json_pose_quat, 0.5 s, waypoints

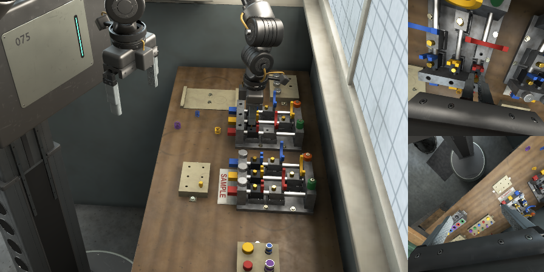R 313 42 406, 0 0 -100, 0 100 0, 110. L 380 475 93, 0 0 -100, 48 -88 0, 11. Base. Camera 875 -576 964, -42 65 -63, 84 54 0
{"right": {"position": [0.313, 0.042, 0.406], "rotation": [0.001, -0.001, 1.000, 0.002], "gripper": 0.110}, "left": {"position": [0.380, 0.475, 0.093], "rotation": [0.000, -0.969, -0.245, 0.002], "gripper": 0.011}, "base": [0.000, 0.000, 0.000]}

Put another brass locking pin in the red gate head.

{"right": {"position": [0.312, 0.042, 0.406]}, "left": {"position": [0.379, 0.473, 0.084], "rotation": [0.003, -0.970, -0.241, 0.007], "gripper": 0.000}}
